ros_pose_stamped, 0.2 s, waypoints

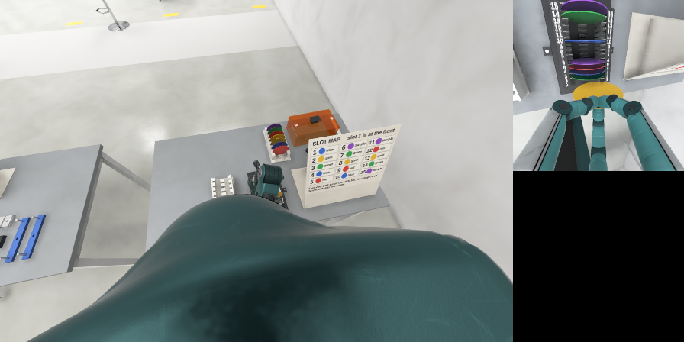R 323 -143 1005, -6 -34 -94, -56 -77 31, 0, tips 0 -7 151, 6 3 151, -8 5 152. Base. Camera 91 -18 1720, 44 -13 -89, -28 -96 0
pose: {position: {x: 0.3232, y: -0.1434, z: 1.0049}, orientation: {x: 0.940, y: -0.294, z: 0.020, w: 0.172}}
gripper: {position: 0.0000}
thumb: {thumb_x: 0.0000, thumb_y: -0.0074, thumb_z: 0.1513}
index: {index_x: 0.0060, index_y: 0.0035, index_z: 0.1514}
middle: {middle_x: -0.0084, middle_y: 0.0049, middle_z: 0.1522}
base: {forward: 0.0000, left: 0.0000, turn_left: 0.000}

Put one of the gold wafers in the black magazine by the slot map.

pose: {position: {x: 0.3225, y: -0.1440, z: 0.9419}, orientation: {x: 0.939, y: -0.300, z: 0.050, w: 0.160}}
thumb: {thumb_x: 0.0000, thumb_y: 0.0019, thumb_z: 0.1464}
index: {index_x: -0.0074, index_y: -0.0046, index_z: 0.1424}
middle: {middle_x: 0.0068, middle_y: -0.0037, middle_z: 0.1429}
